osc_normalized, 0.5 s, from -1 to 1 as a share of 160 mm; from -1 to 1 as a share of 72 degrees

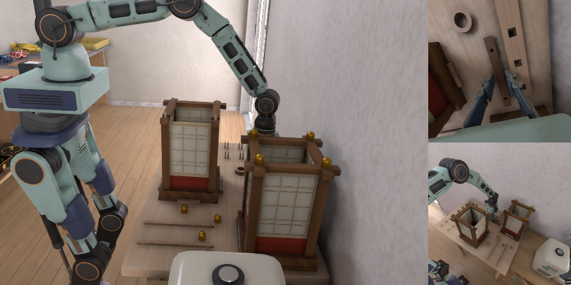R 621 -70 33, 0 0 -100, 100 0 0, 32. Base. Camera 473 -1001 601, 0 91 -41, 100 2 4

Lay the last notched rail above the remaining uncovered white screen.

[-0.003, 0.001, -0.045, 0.000, 0.000, 0.000, 0.87, 0.000, 0.000, 0.000]
